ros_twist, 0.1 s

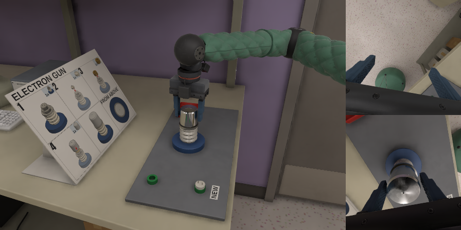R 526 -551 125, 0 0 -100, -86 51 0, 66. L 903 -25 314, 0 0 -100, 0 -100 0, 110. Camera 647 201 557, -8 -87 -49, -99 10 -2

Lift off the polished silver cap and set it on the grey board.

right_twist: {linear: {x: 0.000, y: 0.005, z: 0.000}, angular: {x: 0.03, y: 0.02, z: -0.02}}
right_gripper: {position: 0.026}
left_twist: {linear: {x: 0.000, y: 0.000, z: 0.000}, angular: {x: 0.00, y: 0.00, z: 0.00}}
left_gripper: {position: 0.110}
